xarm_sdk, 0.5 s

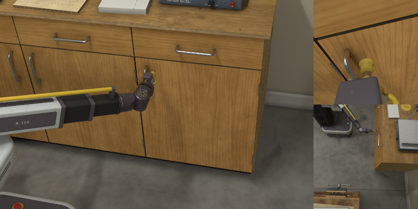R 670 -463 691, 99 0 -10, 0 -100 0, 40. Camera -911 -976 2012, 71 23 -67, 25 -97 -6
arm.set_servo_cartesian([670.1, -462.6, 690.9, 178.4, -84.1, 1.6])
arm.set_gripper_position(850)

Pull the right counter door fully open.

arm.set_servo_cartesian([682.4, -462.0, 687.3, 203.6, -89.7, -23.9])
